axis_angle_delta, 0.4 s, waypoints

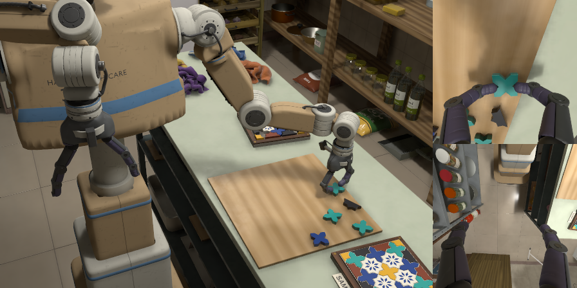R 401 -83 1239, 0 0 -100, 0 100 0, 126, tips 0 -74 146, 0 74 147. L 202 646 818, 0 0 -100, -22 97 0, 27, tips 0 23 130, 0 -20 131. Base. Camera 1169 -163 1843, -75 32 -58, 39 92 0

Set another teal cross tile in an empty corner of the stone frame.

right position: 0.1 -0.1 0.0
left position: -0.9 -0.2 2.3; rotation: 0.40 -0.91 0.06 0.3; gripper: 1.2; thumb: 0.0 -0.7 -0.3; index: 0.0 0.9 -0.5
base: 0.1 0.0 0.0
